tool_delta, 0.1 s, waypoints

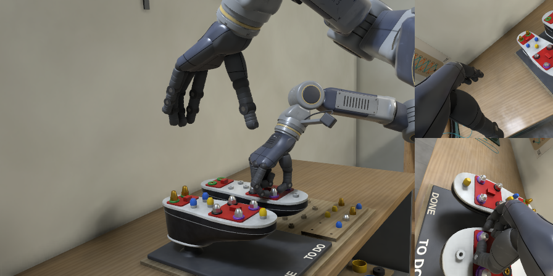R 125 332 920, 1 100 1, -88 1 -48, 11, tips 17 29 106, 18 65 108, 7 44 74, -10 40 66, -21 39 59. L 8 101 619, 0 100 0, 77 0 -64, 96, tips 15 12 123, 21 -106 124, 4 -106 125, -13 -107 122, -28 -104 102. Base. Camera 482, -1 20 98, 100 6 0

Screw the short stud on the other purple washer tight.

R500501498499500470499t501501500i500500500m500500499r500500499l500500500 L499500500 B500500500
